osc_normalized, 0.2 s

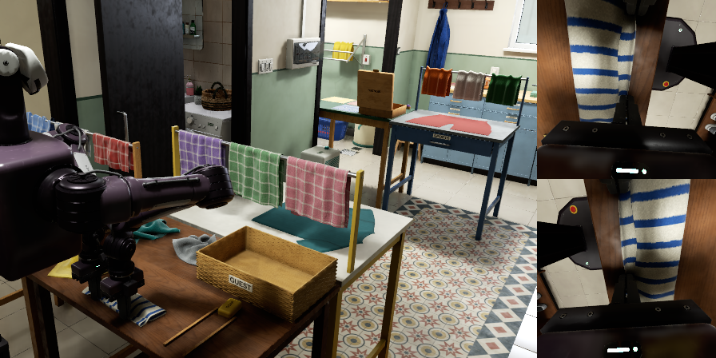R 256 -64 17, -1 0 -100, 100 1 -1, 2. L 256 71 18, 0 0 -100, -100 -1 0, 2. Base. Camera -409 -1050 839, 75 56 -34, 61 -79 3

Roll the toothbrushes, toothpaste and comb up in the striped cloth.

[-0.012, -0.001, -0.002, 0.000, 0.000, 0.000, 0.82, -0.009, 0.002, -0.008, 0.000, 0.000, 0.000, 0.82, 0.000, 0.000, 0.000]
